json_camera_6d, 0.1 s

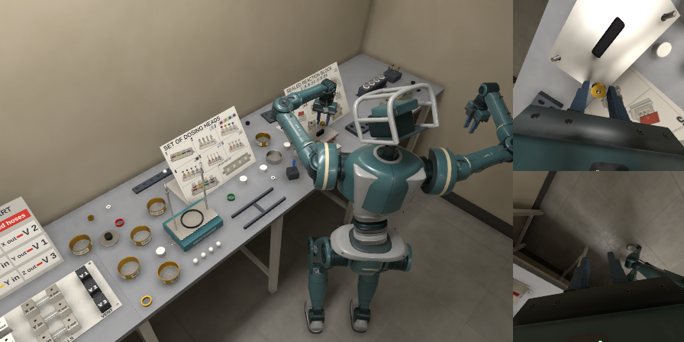R 1001 -203 1723, 0 71 71, 14 70 -70, 33. L 334 -244 1844, 1 71 71, -93 -25 26, 33. Base. Camera 2094, 0 -71 -71
{"right": {"position": [1.001, -0.203, 1.723], "rotation": [0.991, -0.097, 0.096, 0.137, 0.702, -0.699], "gripper": 0.033}, "left": {"position": [0.334, -0.244, 1.844], "rotation": [-0.357, 0.663, -0.658, -0.934, -0.247, 0.257], "gripper": 0.033}, "base": [0.000, 0.000, 0.000]}

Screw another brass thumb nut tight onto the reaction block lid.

{"right": {"position": [1.001, -0.203, 1.723], "rotation": [0.991, -0.096, 0.095, 0.135, 0.703, -0.698], "gripper": 0.033}, "left": {"position": [0.334, -0.244, 1.843], "rotation": [0.112, 0.702, -0.703, -0.994, 0.084, -0.074], "gripper": 0.033}, "base": [0.000, 0.000, 0.000]}
